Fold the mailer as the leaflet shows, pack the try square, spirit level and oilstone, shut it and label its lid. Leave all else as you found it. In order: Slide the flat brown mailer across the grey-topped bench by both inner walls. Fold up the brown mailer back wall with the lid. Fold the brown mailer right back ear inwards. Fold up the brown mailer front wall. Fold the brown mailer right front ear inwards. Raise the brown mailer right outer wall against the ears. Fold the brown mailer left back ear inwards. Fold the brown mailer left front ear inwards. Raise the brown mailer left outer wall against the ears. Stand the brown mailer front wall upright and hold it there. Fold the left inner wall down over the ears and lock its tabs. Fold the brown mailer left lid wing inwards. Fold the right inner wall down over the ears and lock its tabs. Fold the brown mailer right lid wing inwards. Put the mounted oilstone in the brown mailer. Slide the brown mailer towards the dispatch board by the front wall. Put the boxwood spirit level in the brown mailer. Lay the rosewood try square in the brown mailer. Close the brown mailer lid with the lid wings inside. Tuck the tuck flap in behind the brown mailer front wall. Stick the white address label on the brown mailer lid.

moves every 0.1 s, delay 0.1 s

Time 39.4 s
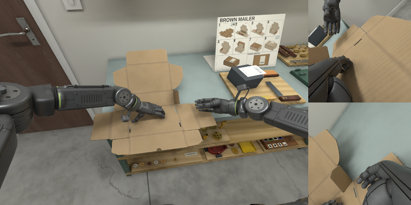C548 R547614346402521504515554583050t513508605i518570605m503570605r490571602l477573592e623566267 L494638343502600502402502481081t512531588i518390589m504390591r489389588l474394569e418562299 E492549

R496500480521498489500 Lm499518508
R495500480521498489500
R495500480520498489500t500499500i500501500r500501500
R495500480521499489500 L498509499m499516507
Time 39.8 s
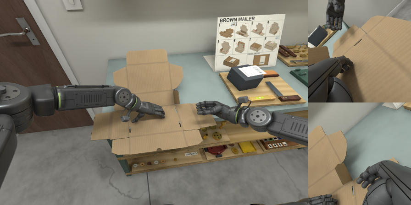C548 R546615339406532509518529594050t513508605i518571605m503571605r489571602l477573592e625563263 L494637343502600502402502481081t512531589i518390589m503391591r489389588l474394569e418562299 E492549

R494500480521499489500
R494500480521498489500
R494500480520498489500t500499500m500501500l500501500 Lm500515507
R494500480520498489500 Lt494494504
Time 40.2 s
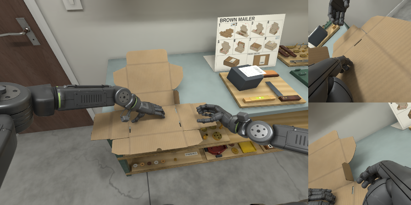C548 R545615333410540515519506598051t513508605i518571605m503571605r489572602l477574592e626560260 L494637343502600502402502481081t512531589i518390589m503391591r489389588l474394569e418562299 E492549

R494501480521499489500 Lm500514507
R494502481521499489500
R492503481521498489500t500499500i500501500m500501500r500501500 Lm500513507
R490505479520498489500
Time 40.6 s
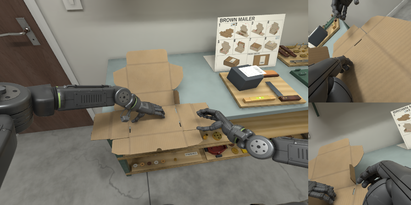C548 R543616326416547526516475596053t513507605i518572605m503572605r489572602l477574592e627560259 L494637343502600502402503481081t512531589i518390589m503391591r489389588l474394569e417562299 E492549

R486508476520498489500
R480513473520498489500 Lm500512507
R475517471521498489500e494531505
R472519471521498489500e491537506 Lt494494504
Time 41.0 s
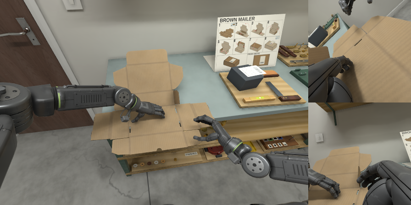C548 R538620318421550535510454588053t513506605i518572605m503572605r489573602l477574592e626566259 L494637343502600502402503481081t512531589i518390589m503391592r489389588l474394569e417562299 E492549

R472521473520499489500e489539507
R475525478517499491500 Lm500511506
R481529485513499493500 Lt495494504
R489531493507499496500
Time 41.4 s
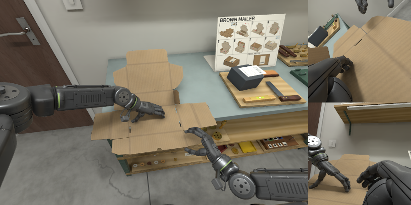C548 R530627310426550546503435576053t513506605i518572605m503572605r489573602l477574592e622580261 L494637343503600502402503481081t512531589i518390589m503391592r489389588l474394569e417562299 E492549

R495528498 Lm499510505
R498519501
hold
Lt495494505m500509505
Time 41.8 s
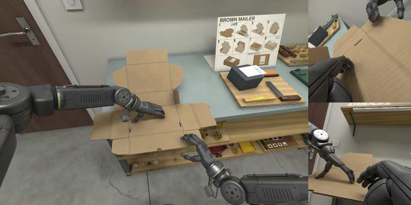C548 R529635310427550546502433575053t513506605i518572605m503572605r489573602l477574592e619585262 L494637343503600502402503481081t512531589i518390589m503391591r489389588l474394569e417562299 E492549

hold
hold
R493499508 Lm500508505
R486498516499500500500
R483493520496501500500
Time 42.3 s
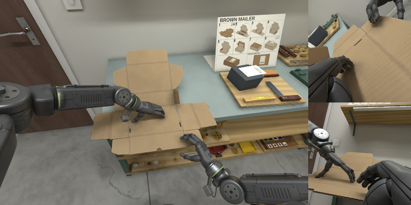C548 R526634313427550546502434575053t513506605i518572605m503572605r489573602l477574592e618587263 L493637343502600502402503481081t512531589i518390589m503390591r489389588l474394569e417562299 E492549

R485488519492502500500
R490481515487503501500 Lm500507504
R495476512483504502500
R498474513480504502500 Lm499507504
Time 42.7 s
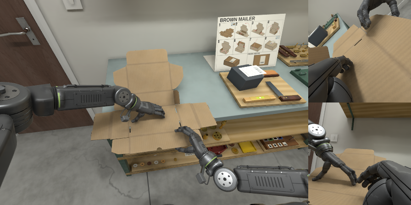C548 R523630317428555542505444583057t511502604i518572605m503572605r489573602l477574592e618585265 L493637343502600502402502481081t513531589i518390589m503390591r489389588l474394569e418562299 E492549

R499475516479504502500t502504500
R498478520478504502500t503507500
R498481522478504503500t503504501r500498500l500498500 Lt496495504m500506505
R498485522480504502500t503511501i500496500m500497500r500494500l500494500
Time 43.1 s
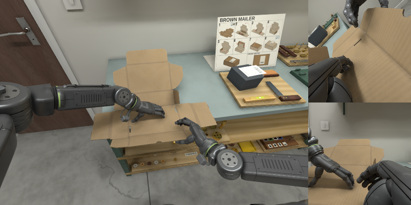C548 R523622322428563530510467594058t510502604i518572605m503572605r489572602l477574592e620579268 L493637343502600502402502481081t512531589i518390589m503390591r489389588l474394569e418562299 E492549

R496489521483503502500t503522499i500490499m500494499e497484521
R495493519485503502500t503525498i500489499e494475531
R493497517487502502500t504533494i500487498m500493499e489464542 Lm501506504
R497499517490502501500t502498501i500505501m500501501r500501500l500502500e488453544
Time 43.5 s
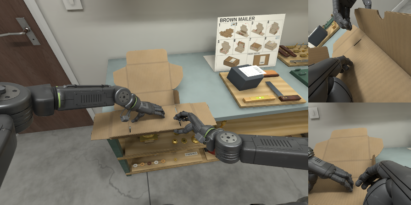C548 R521620328427565520513485598032t511519603i518560604m503566604r489567602l477568592e618572277 L493637343502600502402502481081t512531589i518390589m503390591r489389588l474394569e418562299 E492549

R498500516492502500500t502490501i500508501m500502501e484451543 Lm501505504
R502500516493502499500t502489502i500505501m500500501r500498500l500499500e482447539
R502502519494501499500t503497500m500497500l500497500e480455533 Lt496495504m501505504e503506501
R501504525496499499500t503499500i500499500m500499500r500499500l500499500e482466526
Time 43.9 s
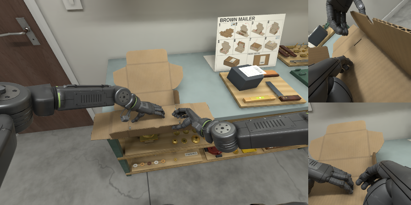C548 R521619332426566515514494599047t511507605i518565605m503566605r489566602l477568592e613555290 L493637343502600502402502481081t512531589i518390589m503390591r489389588l474394569e418562299 E492549

R498507529497497499500t502500500i500496500m500495500r500496500l500496500
R496511528499496499500t500508500m500499500r500494500l500494500 Lt497495504m501505504
R497508516500498499500t500520499i500492499m500497499
R501500498500501499500t500532495i500488497m500495498 Lm501504504
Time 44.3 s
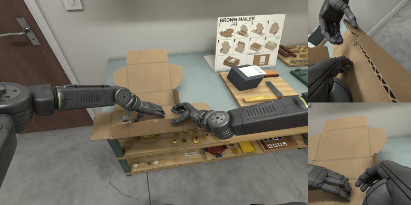C548 R520622340426567510510497599038t515510605i518559605m503562605r490560602l477562592e608552295 L493637343502600502402502481081t513531589i518390589m503390591r489389588l474394569e418562299 E492549

R504493482500505499500t499525496i500492498m500496499r500500501
R506492474501506500500t499511498i500501500m500499500r500502500l500501500
R506495471505504499500t498489501i500514502m500509501r500508500l500506500
R505499473512501499500t498485502i500515502m500510501l500510500e513520483 Lt496495503
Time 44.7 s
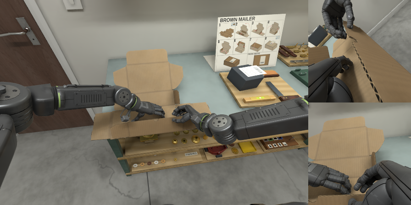C548 R522620333427567515516495599025t514522603i518558604m503562604r489563602l477564592e611552292 L493637343502600502402502481081t513531589i518390589m504390591r489389588l474394569e418562299 E492549

R505502474517498498500i500508501m500505501r500504500l500504500e513527481
R507505475521497498500t499493501i500503500m500502501r500502500l500504500e514531478
R519509482520500498500t499492500i500504500m500503500r500504500l500503500e518529469 Lm500504503
R536515492516505498500t500499500i500501500m500501500r500501500l500502500e521524460
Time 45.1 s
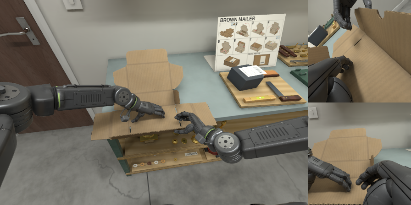C548 R524621325429564527513474596048t512508605i518568605m503568606r489568602l477572592e616561285 L493637343502600502402503481081t513531589i518390589m504390591r489389588l474394569e418562299 E492549

R551519502513509498500t500499500i500502500m500502500r500502500l500501500e522517455
R558520507510512497500t501502500e518509460 Lt496496503
R553518508508511497500e513504469
R542514507506509498500l500499500e508501480
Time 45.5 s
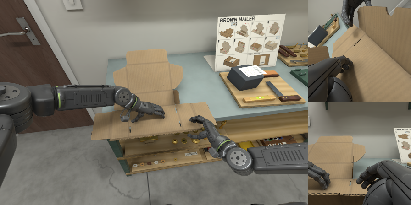C548 R544628327435561545524460589049t513508605i518570605m503570605r489570602l477573592e622565271 L493637343502600502402502481081t513531589i518390589m503390591r489389588l474394569e418562299 E492549

R527509505505506499500e503501491 Lm501503503
R514505503
Lt496497503
hold
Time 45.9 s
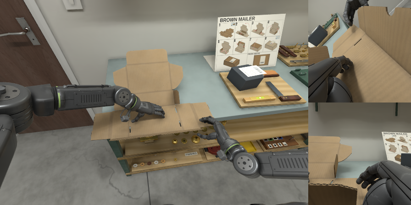C548 R550629328437560550527457586049t513508605i518570605m503570605r489570602l477572592e623566269 L493637343502600501402502481081t513531589i518390589m504390591r489389588l474394569e418562299 E492549

Lt496497504
Lm500503504
R498499502499499500500
R495496513497497499500
R492492525494495497500 Lm500502503
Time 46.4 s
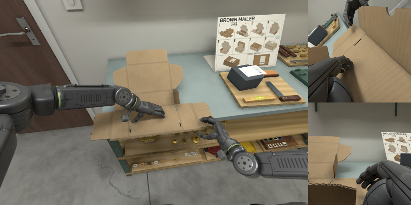C548 R549629330437561549526458587049t513508605i518570605m503570605r489570602l477572592e623565269 L493637343502600501402502481081t513531590i518390589m503390591r489389588l474394569e418561299 E492549

R489491534491492496500 Lt496497502
R486490536489490495500
R480491534488489495500
R474490529487488495500t500501500i500497500m500496500r500497500l500498500
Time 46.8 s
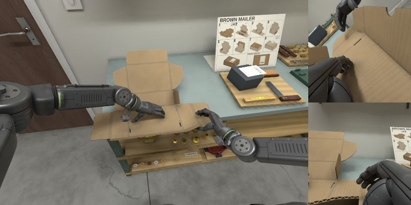C548 R544627340436569534515467593051t513507604i518570605m503570605r489570602l477572592e622563273 L493638343501600501402502481081t513531589i518390589m503387590r489389588l474394569e418562299 E492549

R471490519488488495500t500507500m500498500r500494500l500494500 Lm501506503
R469490508488488495500t501519498i500491499m500495499r500497500l499498500e486478531
R468492500489489495500t502528495i500487498m500494498r500497500l499497500e480465540 Lm501507504
R466496496489490495500t504535489i499481496m500489498e469454547 Le502506500
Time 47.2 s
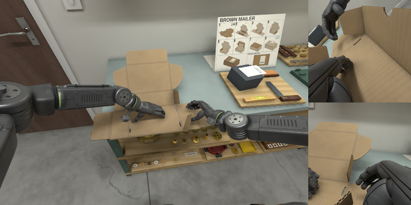C548 R536624344436575517501479598035t512517604i518563605m503566605r489566602l477568592e617557283 L493638343501600501402501481081t513531589i518390589m503387590r489389588l474394569e418561299 E492549

R466502492490492495500t501492502i500503501m500499501e465458546
R467507487493495496500t500478505r500499500e467474538 Lm500508505
R471511482t499470506e475492527
R476512478t500480501e481504519
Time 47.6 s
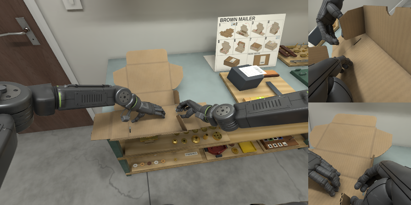C549 R525625341439579503492489599030t513520604i518562605m503563605r489564602l477566592e607547296 L494638343501600501402501481081t513531589i518390589m504387590r489389588l474394569e418561299 E492549

R486508485500499500500t500487500e490505510 Lm500509506
R501498502500499500500e501498499
R520491517501501500500t501495499i500502500m500502500r500502500l500502500 Lm500510506
R539488523504504502500t500498499
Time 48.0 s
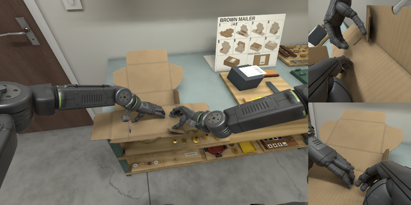C549 R522626338440580503491490599047t513504605i518564605m503564605r489565602l477566592e606547297 L494638343501600501402502481081t513531589i518390589m503387590r489389588l474394569e418561299 E492549

R551491517508508504500t500496499i500506500m500505500r500505500l500505500 Lm500511506
R557496506512511505500t500501500e544531441 Le502506500
R552499498512511505500t500501500i500507500m500507500r500507500l501505500e538534439
R542500496t500503501e527525449 Lm500512506
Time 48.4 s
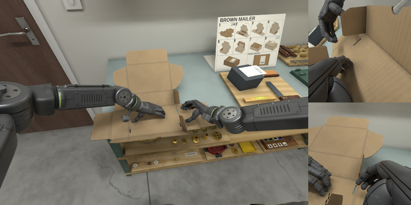C548 R540624343436575518502479598054t513504604i518570606m503570605r489570602l477572592e619554280 L493638343501600501402502481081t513531589i518390589m503388590r489389588l474394569e418561299 E492549

R531499497504504501500t500499501i500506500m500507500r500507500l501503499e517513463
R525497499t500497500i500505500m500505500r500505500l500505498e511506472 Lt496496503m501512506
R524497499i500504500m500504500r500504500l499505498
R524497498t500495500i500506500m500506500r500505500l499508497 Lm501513506
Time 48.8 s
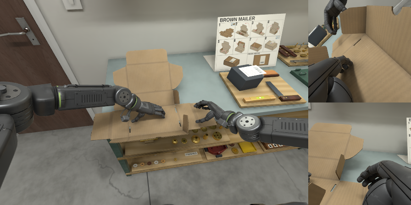C548 R549623342436574523506475597061t513502605i518576606m503576606r489577602l478575592e624557269 L493638343502600501402502481081t513532588i518390589m503388590r489389588l474394569e418562299 E492549

R524498496500499501500t500495500i500505500r500505500l499506498 Lm501513507
R524499494499497504500t500493500i500507500m500507500r500507500l499506497
R521501494497496505500l499505498 Lt496496504m501514507
R514503495
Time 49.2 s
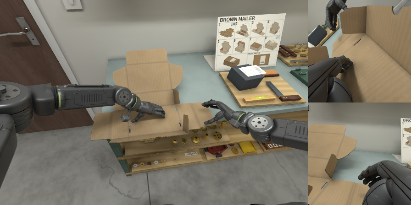C548 R558622341433572520504476597078t513494605i518585606m503584606r489585603l477581589e626557261 L493637343502600501402502481081t513532588i518390589m503388590r489389588l474394569e418561299 E492549

hold
hold
Lt496495504m501515507
hold
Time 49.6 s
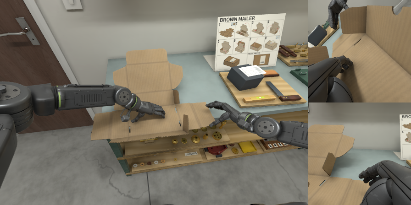C548 R560623340432571518503478598079t513494605i518585606m503585606r489585602l476584588e626557260 L493637343502600501402502481081t513532589i518390589m503388590r489389588l474394569e418561299 E492549

hold
Lm501516507
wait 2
Lm501516508
Re500500500
Re500500500 Lm501517508
Re500500500
Re500500500 Lt495495505
Re500500500
Re500500500 Lm501518508
Re500500500
Re500500500 Lt496495504
R496499499500498501500t500497499i500503499m500504500r500504500l500503498e499500501
R502501496498495505500e500500498
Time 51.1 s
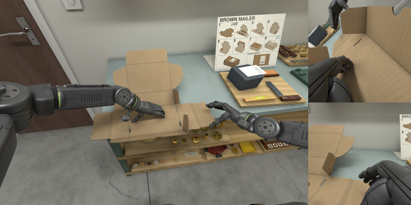C548 R560623340432571518503478598080t513493604i518586605m503586606r489586603l476585588e626557260 L493637343502600501402502481081t513531589i518390589m504390591r489389588l474394569e418561299 E492549

R514505492495493507500t500498500i500501500m500501500r500501500l500502499
R525509487492492509500t500495498i500505498m500505498r500504498l500504497
R530513482490490511500t500497499i500502499m500500499r500499500l500502499
R530515479488487512500t500495498i500505498m500505498r500505498l500505497 Lm500515507
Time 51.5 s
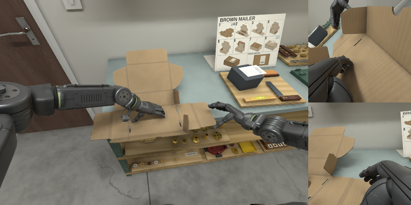C548 R565624337424565510498482598081t513488603i518590604m503590605r489590602l477586587e627557258 L493637343502600502402502481081t513531589i518390589m504390591r489389588l474394569e418561299 E492549

R527515478488486513500t500496498i500504498m500502499r500503499l499505497
R524513480489487512500t500496497i500505497m500506497r500507497l500504497e499503506
R524512482490488513500t500495498i500505497r500504498l500502498e498507508
R523512483491489513500t500498499i500503498m500504498r500504498l500503498e496506515 Lm501514507
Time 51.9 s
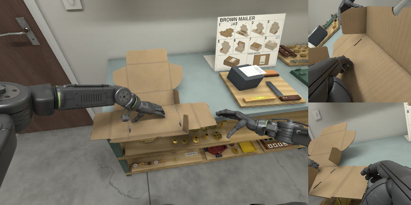C548 R574628330416553490484494599081t513483600i518595601m503595602r489596599l477590584e627558259 L493637343502600502402502481081t513531589i518390589m503390591r489389588l474394569e417561299 E492549

R522513485491489513500t500496498i500503498l499503498e496517511
R518517487493491511500t500499499m500502499r500502498l499505496e494517516 Le503505500
R514526488495493507500t500494496i500507495m500507495r500507495l499507494e493531507 Lt496495503
R507529492497496504500t502493495i500508495m500509494r500507495e492533503
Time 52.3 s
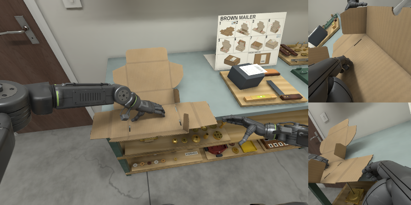C548 R581634324411539475473499596081t513478598i518600597m503601598r489601595l476597579e625563264 L493637343502600502402502481081t513531589i518390589m504390591r489389588l474394569e417562299 E492549

R502535494498498502500t501494495r500507495l499507494e491546490
R501530495t499497497i500503498e497538474 Lm500513507
R501517497e493547467 Lt496495504
Re488549462
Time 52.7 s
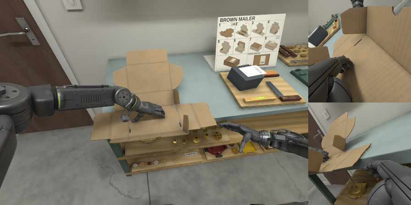C548 R581641323411537473471501596081t513474594i518605594m503606595r489606592l475601575e623577259 L493636343503600502402503481081t512531588i518390589m503390591r489389588l474394569e417561299 E492549

Re451595446
Re462570461
Lm500512506
hold
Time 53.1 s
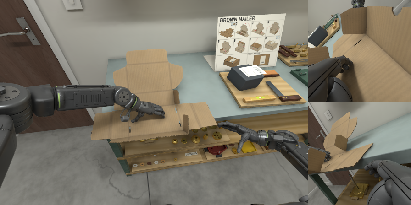C548 R581643323411537473472501596081t512474594i518605594m503606595r489606592l475601575e613600247 L493637343503600502402503481081t512531588i518390589m503390591r489389588l474394569e417562299 E492549

Lt496495504
Lt497494505
R496499501 Lm501511506
R485499499e504495497
R473498497e505494493
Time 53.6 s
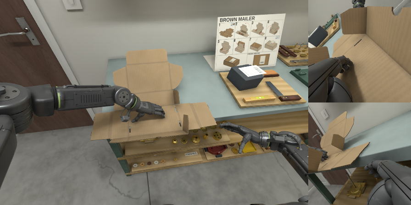C548 R580643323411538474472500596081t512474594i518605594m503606595r489606592l475601575e612600246 L493637343502600502402503481081t513531589i518390589m503390591r489389588l474394569e417562299 E492549

R467494496e505493490
R468486496t500501501i500498501m500499500r500497502l500499501 Lm500510506
R478472499t500505503i499496502m500498501
R486460503t500503502i500496503m500496503r500497502l501497503
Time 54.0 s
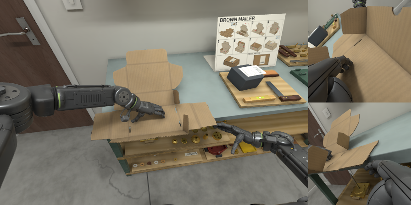C548 R570639322411538474472501596081t512475595i518603595m503605595r489604593l476599577e615597243 L493637343502600502402503481081t513531589i518390589m503390591r489389588l474394569e417562299 E492549

R490456506t500504502i500496503m500495503r500495503l501497502
R488458508i500496503m500495503r500496503l500495504e517470505
R485464509t500502501i500495503m500495503r500496503e517468509
R482469509500500501500t500505503i501495503m500493505r500496503l500495504e515469513 Lm500510506
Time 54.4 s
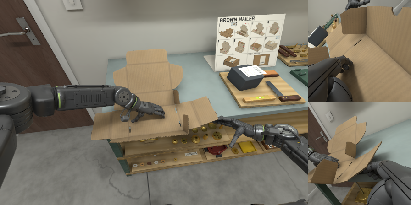C548 R567626324411538474472501596081t512479597i517598599m503600599r489600596l476595580e621587244 L493637343502600502402503481081t512531589i518390589m503390591r489389588l474394569e417562299 E492549

R479476510500500502500t500508506i501496503m500496503r500496503l500495504e510477515
R477482510t500509506i501494504m500494504r500492505l500495504e507481517 Lm500509505
R476487511500500503500t500508504i501496503m500495503r500495503l500496503e504487518
R475490512t500507503i501494503m500492503r500492502l500496503e502490519
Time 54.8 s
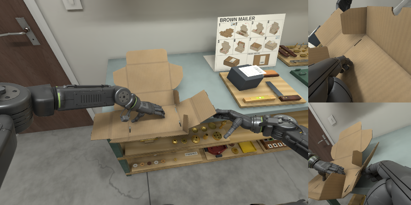C548 R559618327410536474472500596081t512488603i517591604m503592604r489592601l476589585e624580249 L493637343502600502402503481081t512531589i518390589m503390591r489389588l474394569e417562299 E492549

R473493514t500506502i501494502r500494501l500496502e499496521
R472496516500500499500t500505501i501492501m500492500r500492501l500494503e497499522
R471500517500500498500t500506500m500496499r500494500l500494503e494505523
R471501518501500496500t500508500i500496500m500494500r500492500l500496502e493505524 Lt497494505m500508505
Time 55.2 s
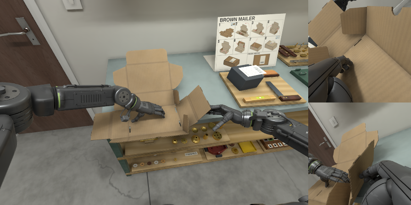C548 R551616331410535474472500596076t512495605i517582606m503584605r489585602l476583588e623579257 L493637343502600502402502481081t512531589i518390589m503390591r489389588l474394569e417562299 E492549

R470503520502500494500t500504500i500496500m500495500r500495500e493502526
R471503520503500491500t500504500i500496500m500491500r500495500l500495502e494496528
R473503519503500488500t500504500i501496500m500495500r500495500l500493502e495489530
R475502517504500487500t500504500i501496500m500495500r500495500e496479533
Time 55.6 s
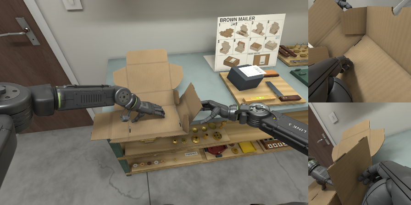C548 R542617338413542474472500596062t512501605i517576606m503576605r489578602l476578591e620579266 L493637343502600502402502481081t513531589i518390589m503390591r489389588l474394569e417562299 E492549

R477502515504500487500t500504500i500496500m500495500r500495500l500496501e496469535
R481502511504500487500t500504500i500496500m500495500r500495500e496461534
R483502507504500487500t500504500r500497500e495456532
R485502505504500486500t501507500i500497500m500498500e492452532 Lm500507505
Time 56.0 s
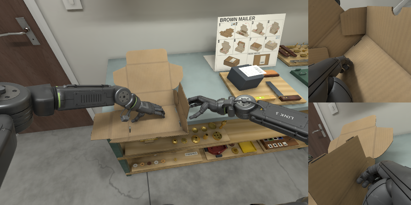C548 R534618343420555476472500596051t512506605i517569605m503571605r489571602l477573592e619568278 L493637343502600502402502481081t513531589i518390589m503390591r489389588l474394569e417562299 E492549

R484502503504500484500t501518498i500492499m500495499e486446536
R484503503504500482500t500501500i500502500m501500500
R492502501503500488500t500495500i501505500m500501500
R506501500499500500500i501508501e501497498 Le504505501
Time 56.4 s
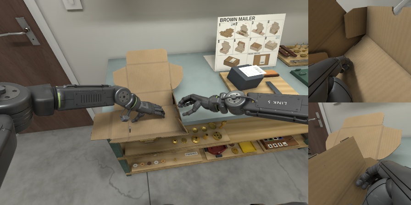C548 R529619344431569480472500596038t513515604i517564605m504568605r489571602l477572592e613551289 L493637343502600502402502481081t513531589i518390589m503390591r489389588l474394569e417562299 E492549

R517500498496500512500t500495500i501509500m500502500r500501500e515530476
R525499495494500519500i501507500
R528498491494500521500t500495500i500508499m500504500r500504500l501502500
R529496486495500520500t500495500i500507499m500505500r500504500 Lm500507504
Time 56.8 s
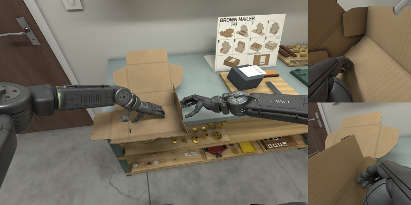C548 R534619343423560477472501596052t513508604i518574605m504571605r489571602l477573592e619561280 L493637343502600502402502481081t513531589i518390589m503390591r489389588l474394569e417562298 E492549

R531496484496500518500t500495500i500506500m500505500r500505500l500505499
R534497485496500515500t500494500i500507500m500506500r500505500l500506498
R539499490497500511500i500501500r500504500
R546500498498500507500t500493500i500501500m500506500r500506500l499506497
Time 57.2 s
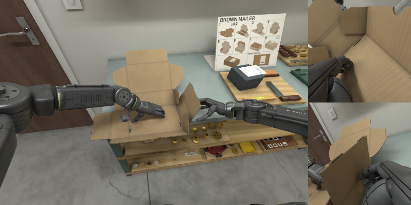C548 R545617338413542474472500596066t513501605i518583605m503577605r489578602l477578591e623563271 L493637343502600501402502481081t513531589i518390589m503390591r489389588l474394569e417562299 E492549

R547501503m500505500r500505500 Lt498495505
R543502505t500495500i500503501m500506500r500506500l499505498
R531502504t500497500 Lm500506505
R517501502i500501500m500502500l500504498
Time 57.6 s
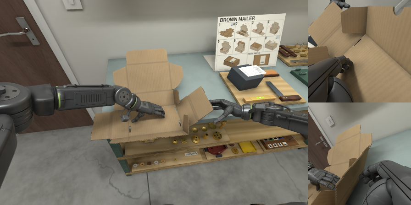C548 R562617339411537474472500596079t513494605i518585605m503585605r489585602l476583588e623562269 L493637343502600501402502481081t513531589i518390589m504390591r489389588l474394569e417562299 E492549

Lt497495504
hold
hold
R500491504505495497500t500498499i500503499m500503500r500503500l499503499 L497499498504495499500
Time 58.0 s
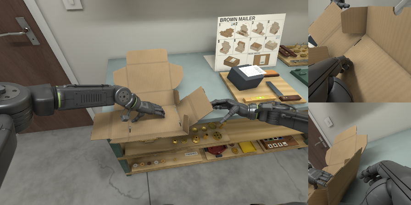C548 R563617339411537474472500596079t513494604i518585605m503585605r489586602l477584588e624562269 L493637343502600501402502481081t513531589i518390589m504389591r489389588l474394569e417562299 E492549

R501483507509490494500 L494490497509489497500
R502478509511488492500t500493497i500507497m500507498r500507498l499507496 L492484497512487495500e494456499
R501478507510488492500l500504497 L493481494511488494500t499496502m500501499e495459498
R501480505510489493500t500499500i500499501m500498500r500498500l500498501 L495481491510490494500t501501498m500496496e481490491
